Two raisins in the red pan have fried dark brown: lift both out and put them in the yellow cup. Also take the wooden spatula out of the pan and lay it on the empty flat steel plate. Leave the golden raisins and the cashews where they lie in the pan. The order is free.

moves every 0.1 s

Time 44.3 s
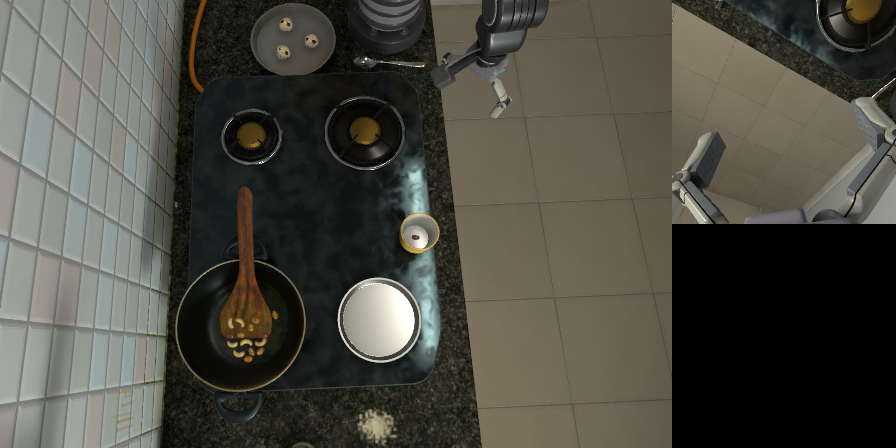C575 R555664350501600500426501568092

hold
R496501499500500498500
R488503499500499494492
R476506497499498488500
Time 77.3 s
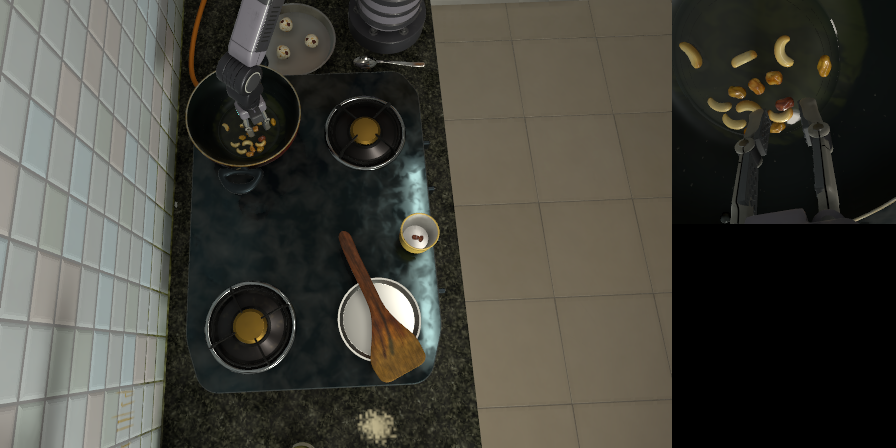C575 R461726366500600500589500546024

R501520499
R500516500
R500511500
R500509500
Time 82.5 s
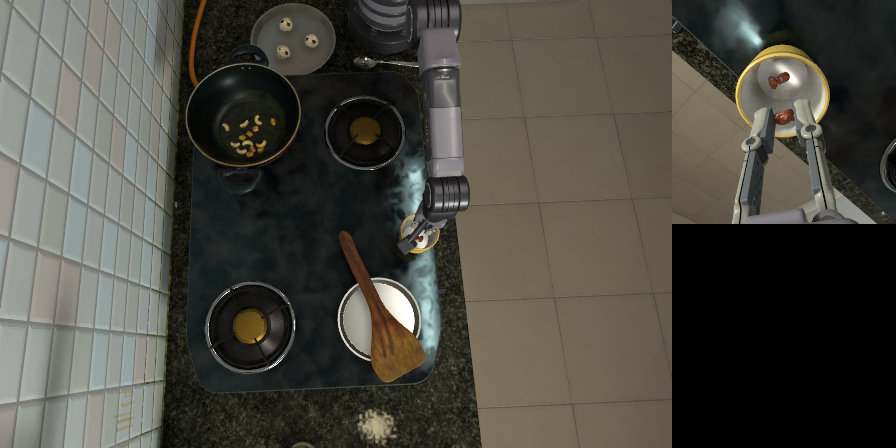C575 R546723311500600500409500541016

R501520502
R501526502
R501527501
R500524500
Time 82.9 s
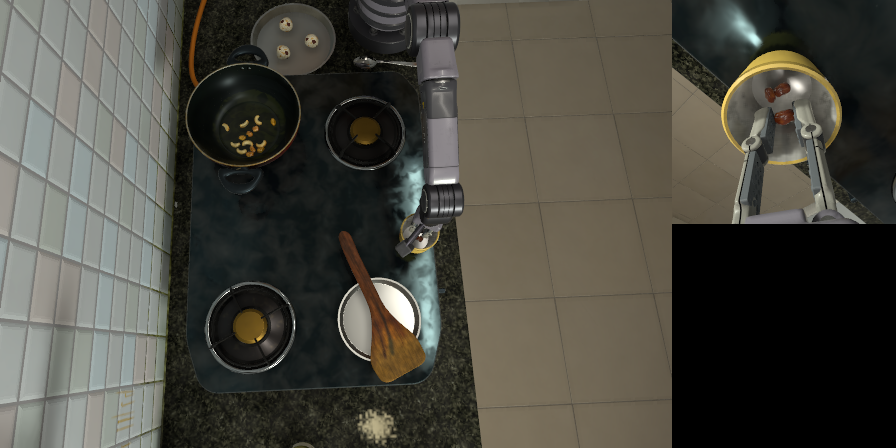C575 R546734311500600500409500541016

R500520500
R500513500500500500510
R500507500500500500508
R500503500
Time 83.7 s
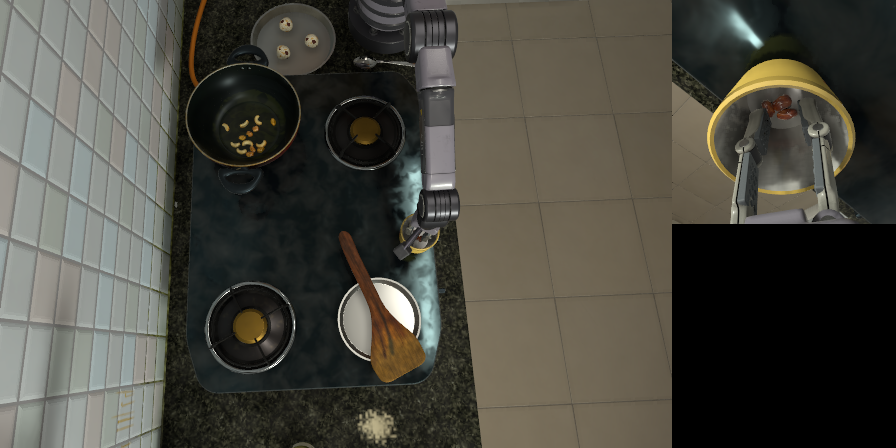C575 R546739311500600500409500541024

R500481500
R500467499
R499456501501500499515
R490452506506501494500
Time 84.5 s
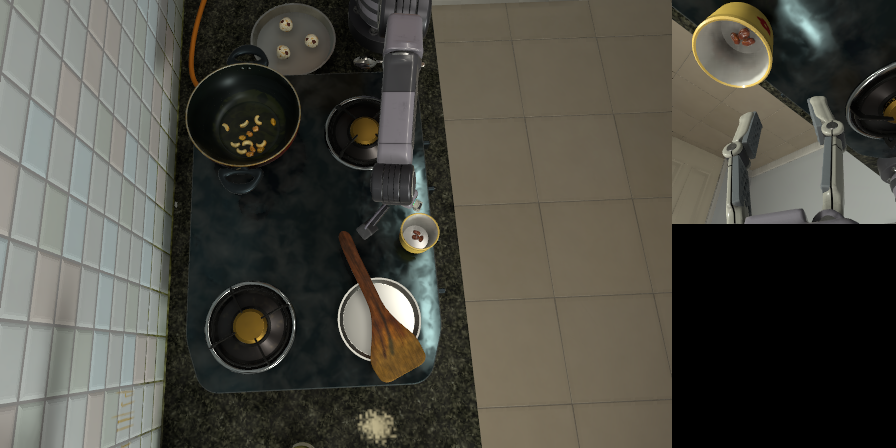C575 R533709322527594519413516547039

R466488539507505479500
R466494543503506481500
R467496543501507482500
R467497543499507483500
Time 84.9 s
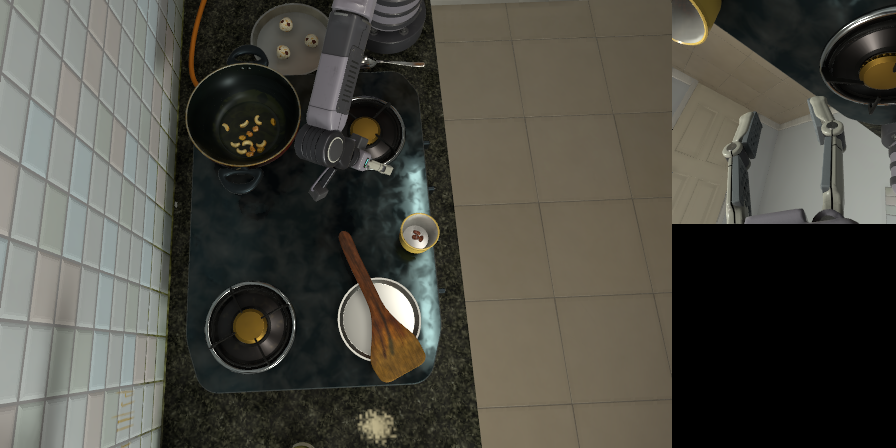C575 R520707339554582518425537555039

R467498544498507483500
R467498544496508483500
R468498544494509483500
R468497543493511484500
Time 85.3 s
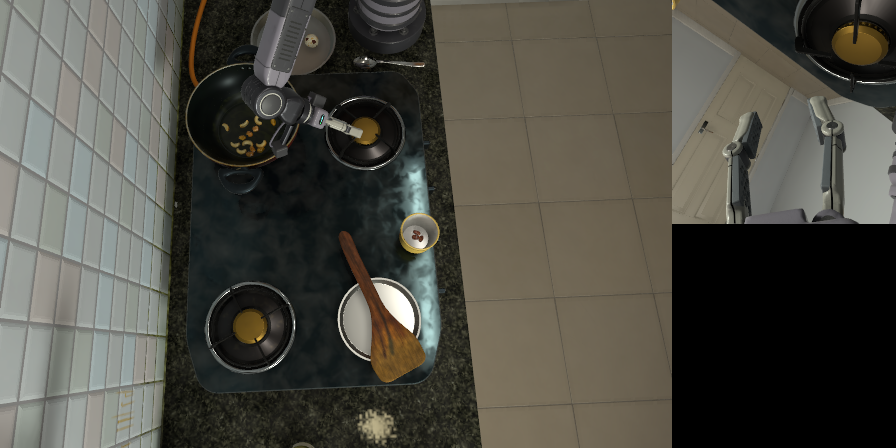C575 R506706358574567504444557560039

R468497543492511486500
R467498543490512487500
R467498543489513487500
R467497543488514488500
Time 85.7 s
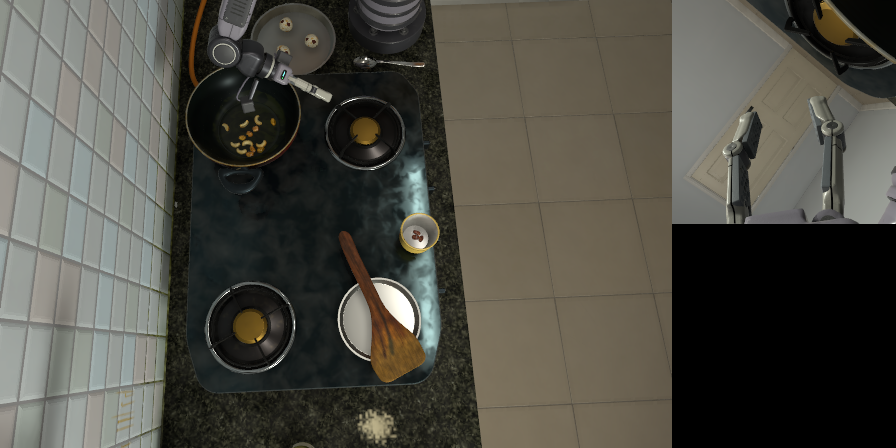C575 R492705376584551480468575558039

R467497543488515490500
R467498543487516491500
R467498543486517492500
R467498542486518494500
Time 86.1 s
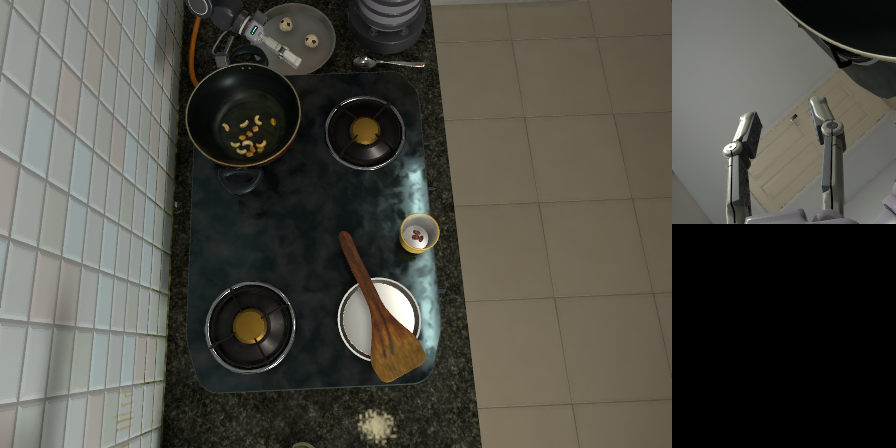C575 R479704394581534452491588546039

R467498543486519496500
R467498543486519497500
R467498542487520499500
R468499541487522500500
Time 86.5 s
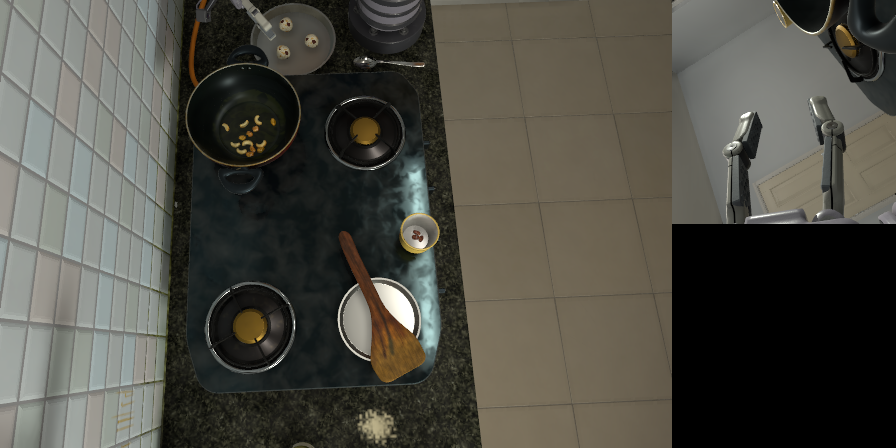C575 R465703412563519425505596528039

R469502539487523501500
R475508532488524503500
R481514524489525504500
R487520516491526505500
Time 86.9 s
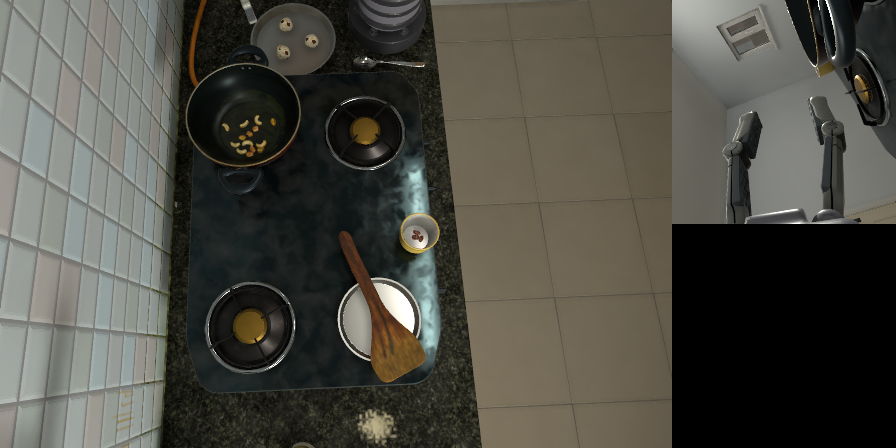C575 R455707425532506405507599509039

R491523510492526506500
R495522505494523506500
R497518502496518505500
R499511501499510503500
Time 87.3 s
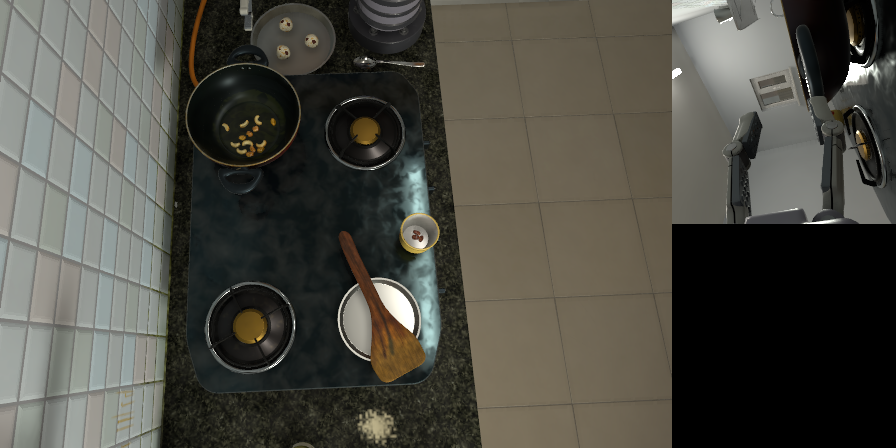C575 R453715427504500400501600500039

hold
R500501500500500500500
hold
R500501499500500500493
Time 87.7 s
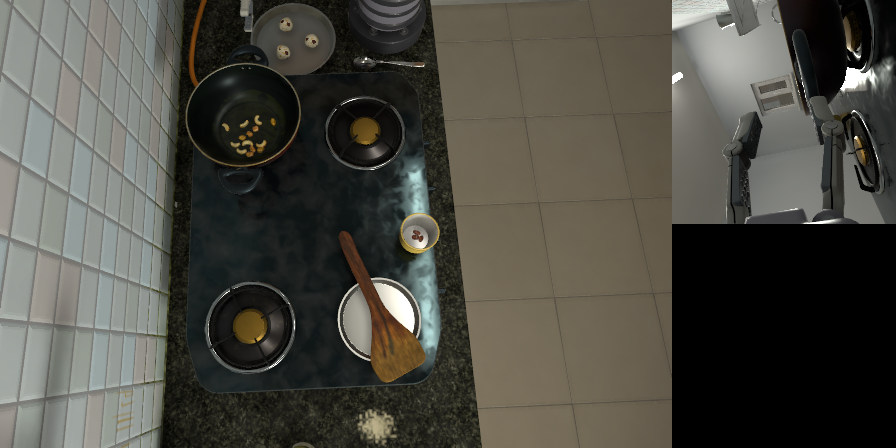C575 R453716427501500400500600500039

R501506495
R501512490
R500516482
R500516474500500500487
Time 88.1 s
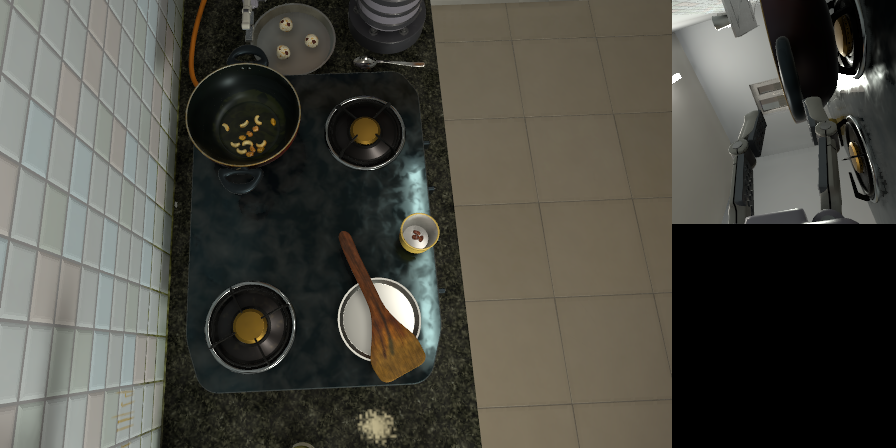C575 R453720423501500400500600500032

R501510469
R501503470
R500500477
R500499483
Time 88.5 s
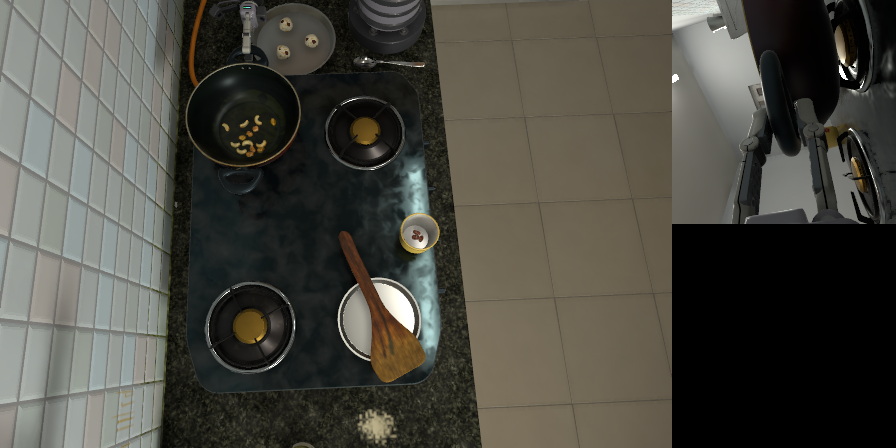C575 R453723410501500400500600500019

R500500487
R501500489
R500500491
R500500492
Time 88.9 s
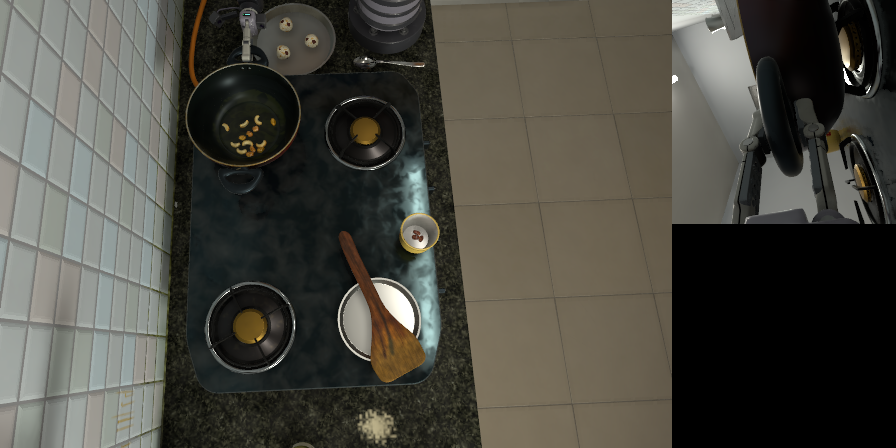C575 R453723406501500400500600500019

hold
hold
hold
R500500500500500500481
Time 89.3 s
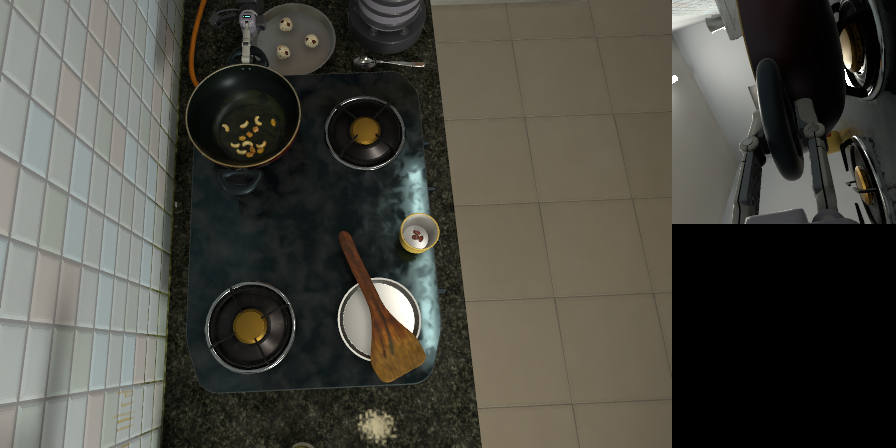C575 R453723405501500400500600500019

hold
hold
hold
R500501499
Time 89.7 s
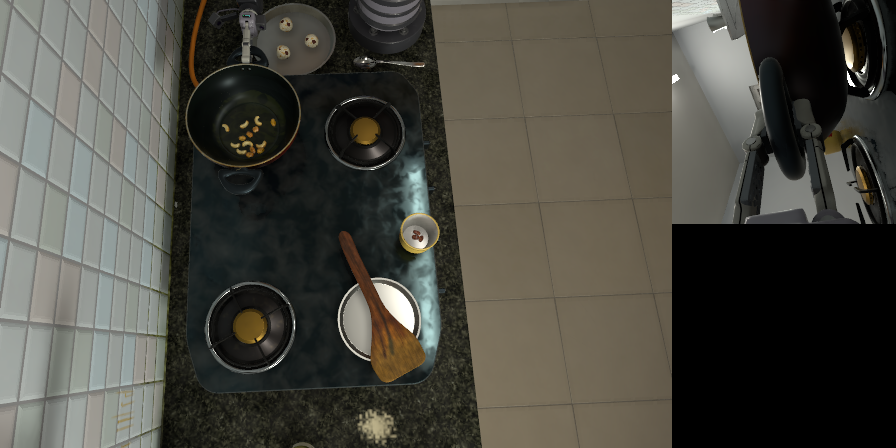C575 R453722405501500400500600500015

hold
hold
hold
R500497500499500500500
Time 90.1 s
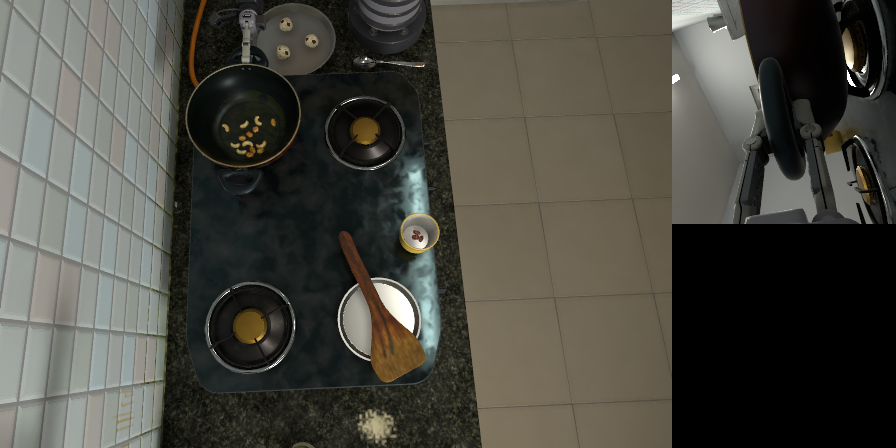C575 R453722405501499400500600499015

R500492500498500500500
R500484500496500500500
R500479500495500500500
R500479500492500500500
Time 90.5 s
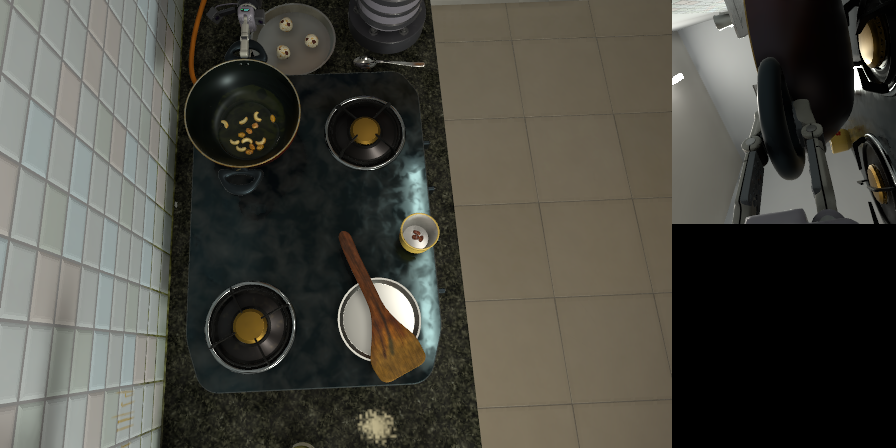C575 R453716405501497400500600497016

R500485500492500500500
R500491500
hold
hold
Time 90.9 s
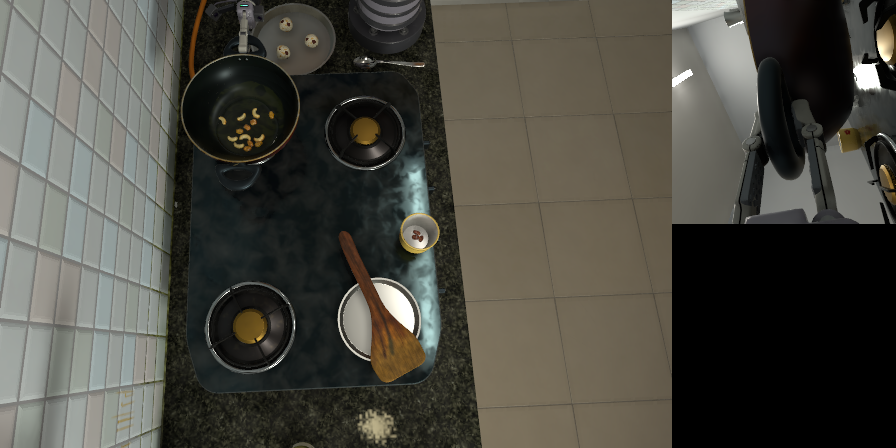C575 R453713405501494400500600494015

R500499500496500500500
R500499500495500500500
hold
R500498500495500500500
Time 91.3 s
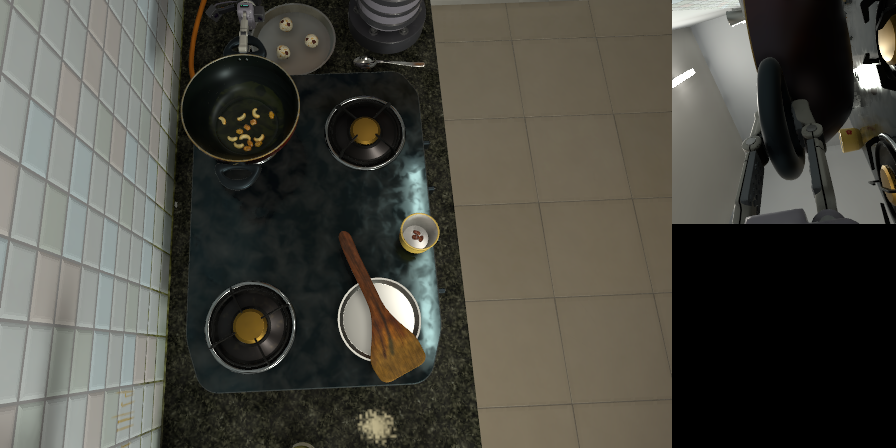C575 R453714405501493400500600493015

hold
hold
R500499495
R500499489
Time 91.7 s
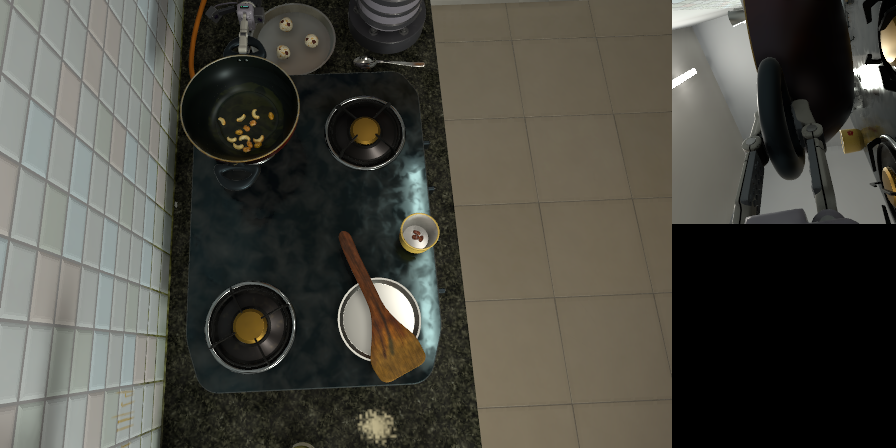C575 R453714405501492400500600492015

R501498479496499500500
R501498469
R502498459
R503499452
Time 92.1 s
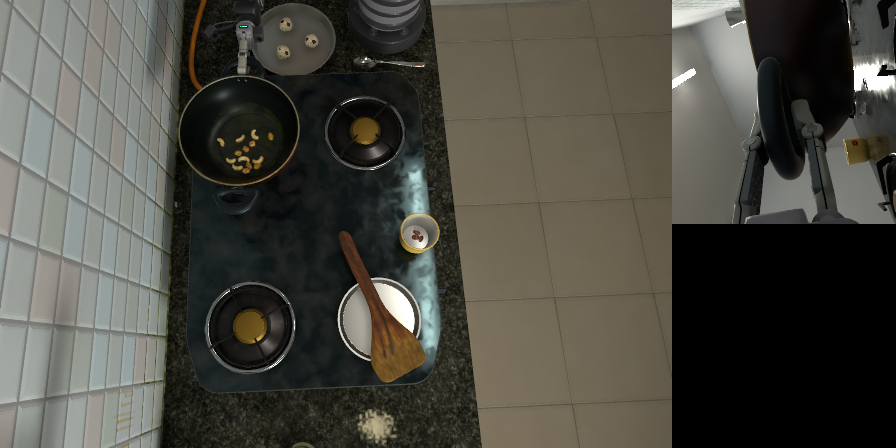C575 R454713390501491400500600491016

R503499447
R503499444
R502498444
R502498445
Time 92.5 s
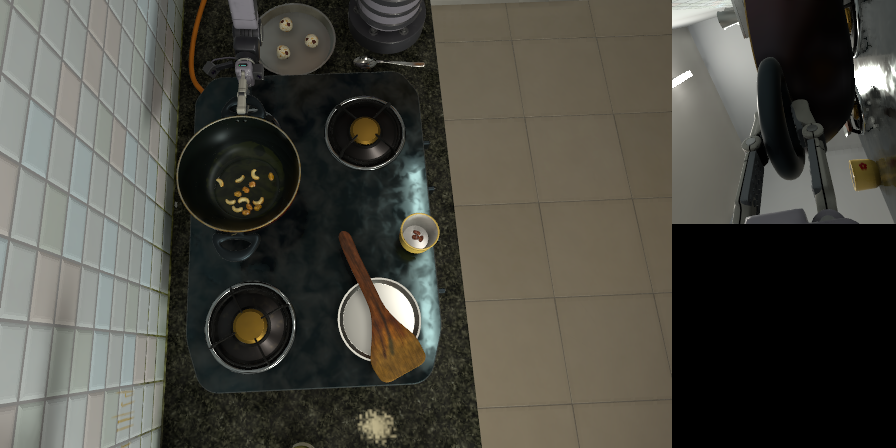C575 R454713367501491400500600491016

R502498445
R503498444
R503498444
R502498444
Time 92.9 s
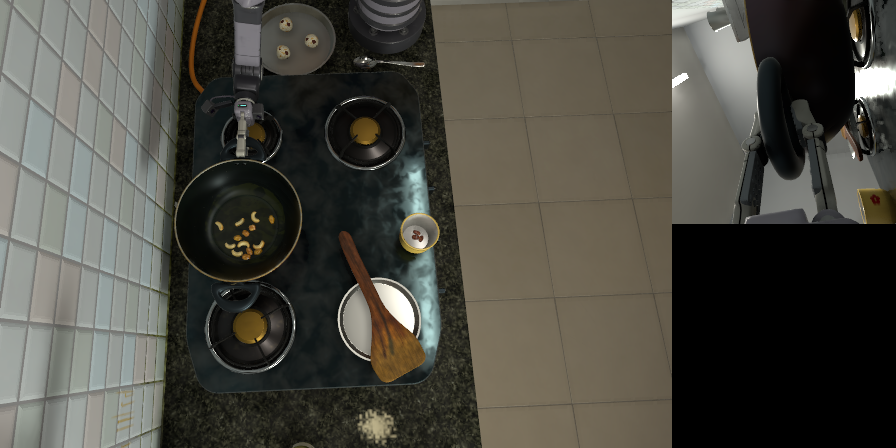C575 R456713343501491400500600491016

R502498445
R502497444
R502498444
R502497445
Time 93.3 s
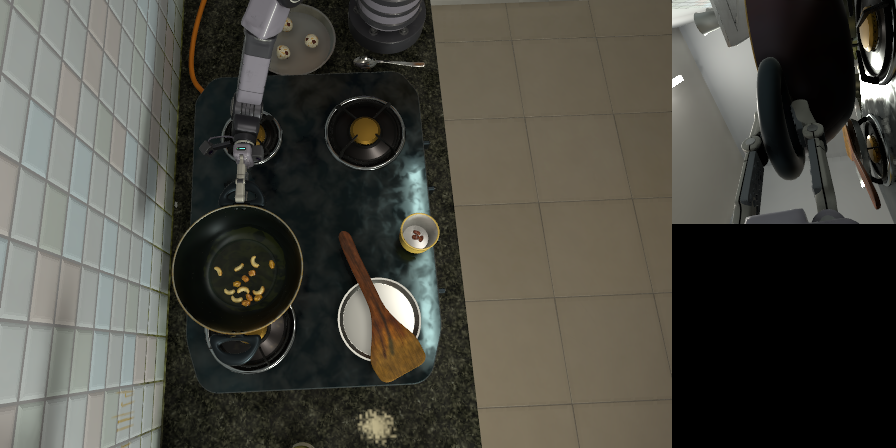C575 R456714320501491400500600491016

R502497447
R501498450
R500502460497500500500
R501506471498500500500
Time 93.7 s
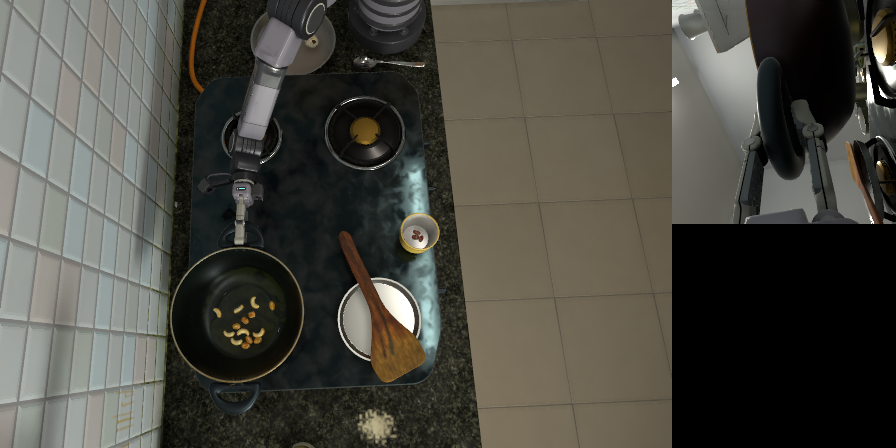C575 R457715301501492400500600492016

R500512484499500500500
R499516494500500500500
R498515499501501500500
R499509500502501500500
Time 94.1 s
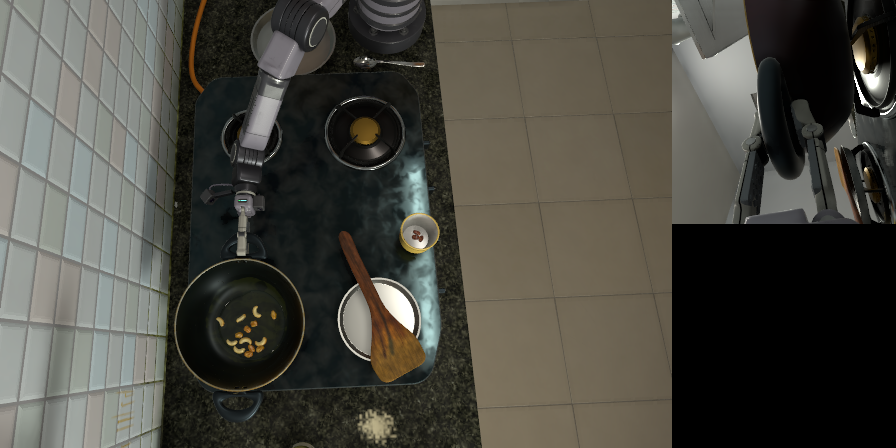C575 R457721298501496400500600496015

R499507500
R500503499503500501519
R500502500
R500503500501500500500
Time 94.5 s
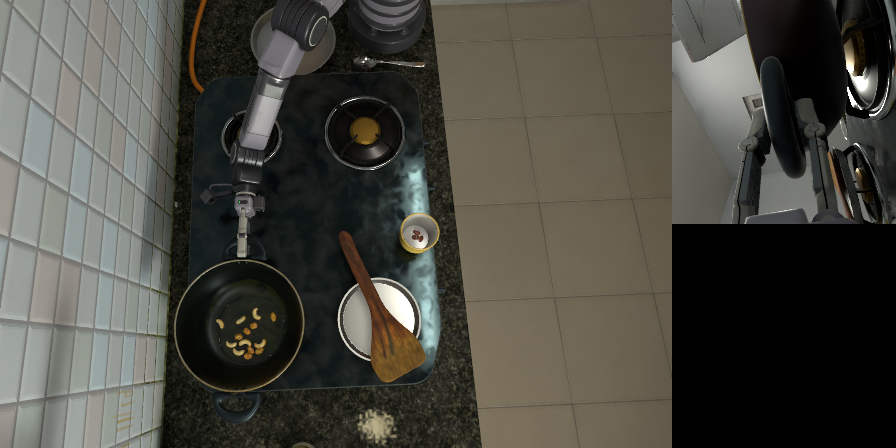C575 R457722298501500400500600500023

hold
hold
hold
hold
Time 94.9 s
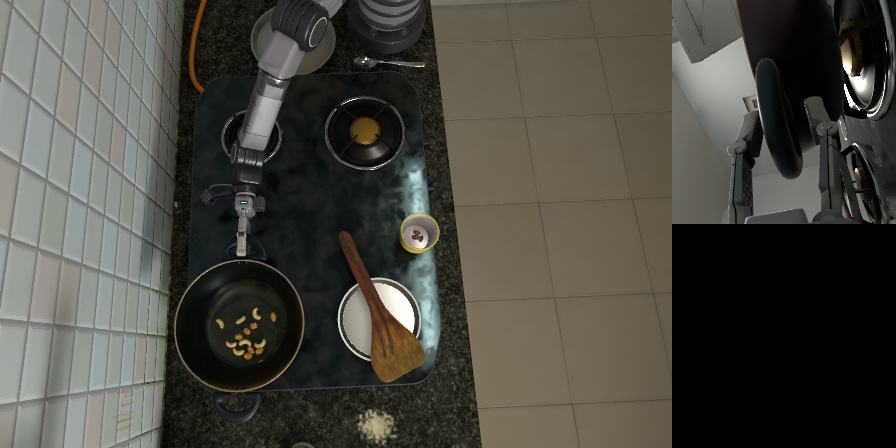C575 R457723298501500400500600500034

hold
R500500506
R500500514
R499500527
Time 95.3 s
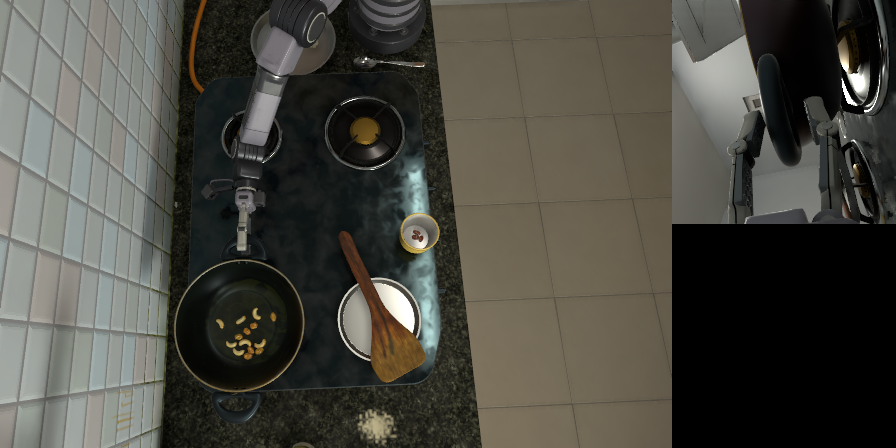C575 R457723302501500400500600500034

R499499537500500500540
R499491541500500500540
R499482540500500500540
R499474535500500500540
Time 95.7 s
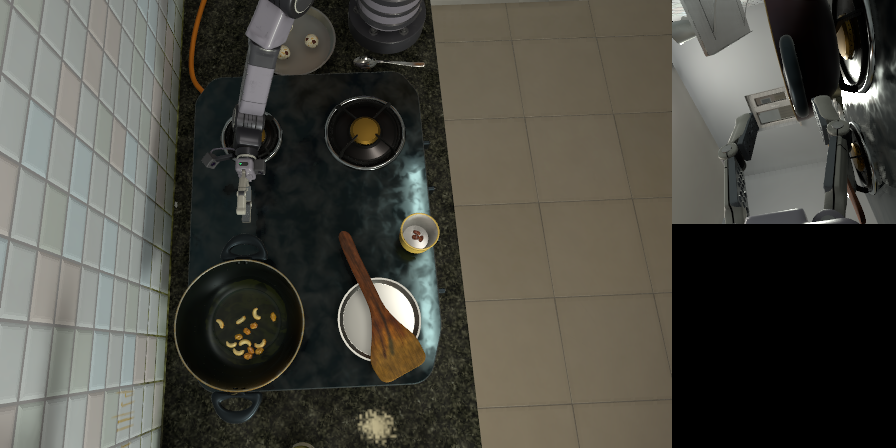C575 R457718319500500400500600500049

R499471529500499500540
R500476520500499500539
R499484513
R500492506
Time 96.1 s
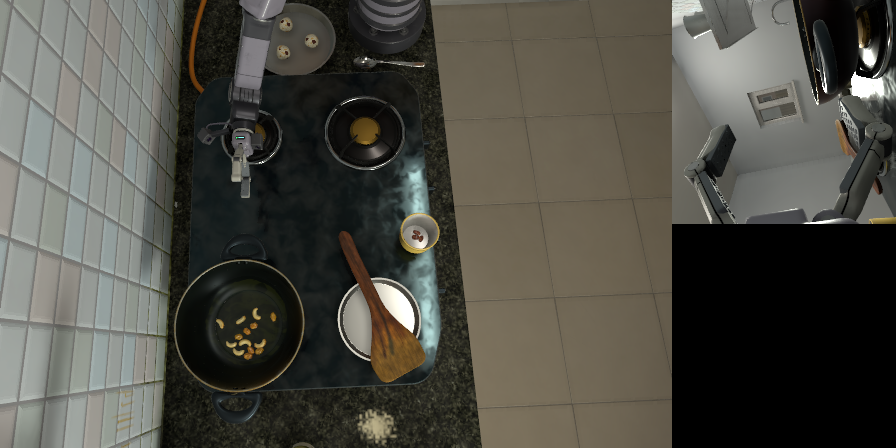C575 R457709327501500400500600500083

hold
hold
R500500500
hold
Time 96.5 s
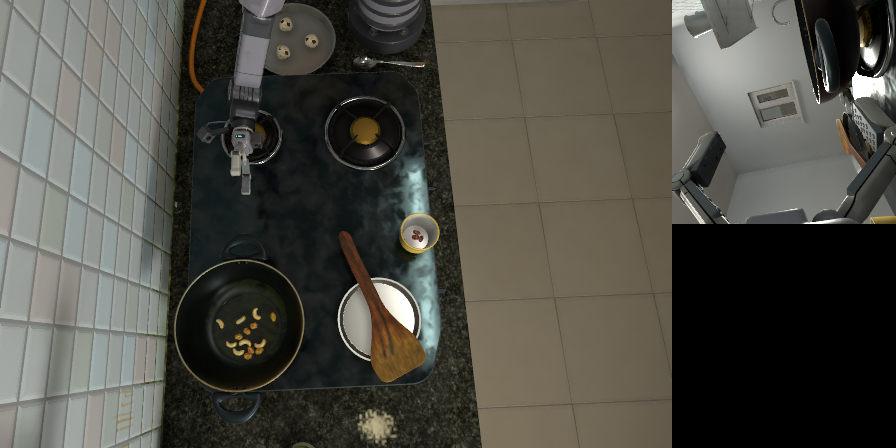C575 R457709327501500400500600500092

hold
hold
hold
hold
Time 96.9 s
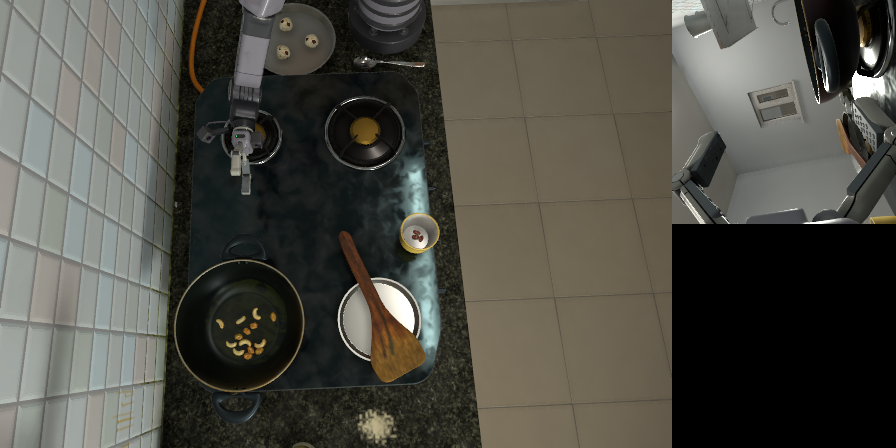C575 R457709327501500400500600500092

hold
hold
hold
hold
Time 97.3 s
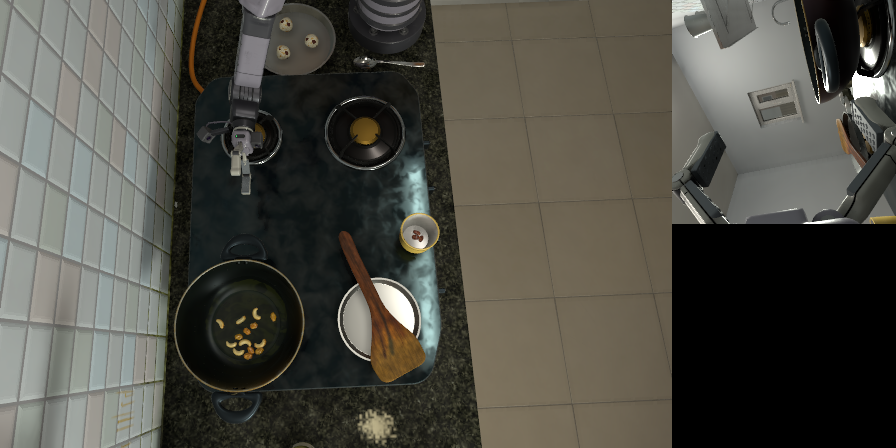C575 R457709327501500400500600500092

hold
hold
hold
hold
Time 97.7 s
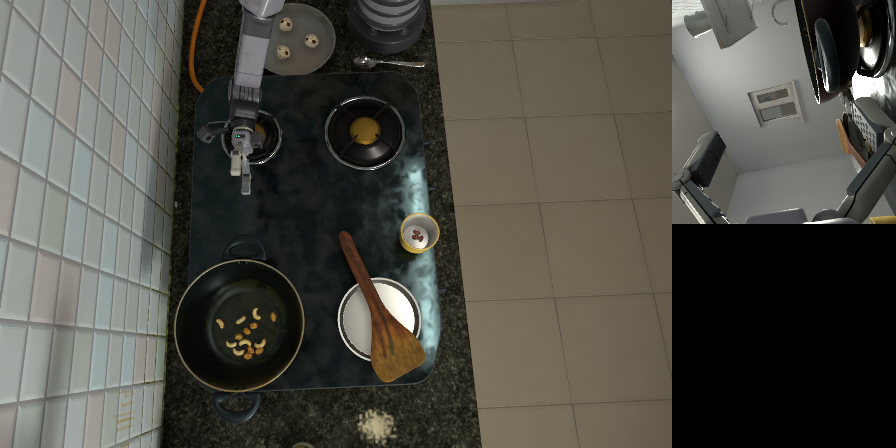C575 R457709327501500400500600500092

done
